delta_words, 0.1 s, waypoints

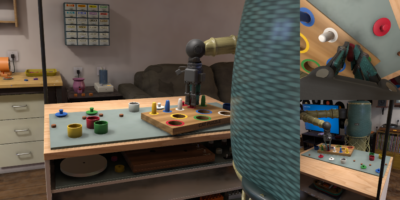R 198 310 1268, -1 100 0, 59 0 81, 16. Camera 380, 1 24 97, 100 -2 0

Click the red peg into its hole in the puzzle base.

R right 1 down 12 tipaway 0 close 9
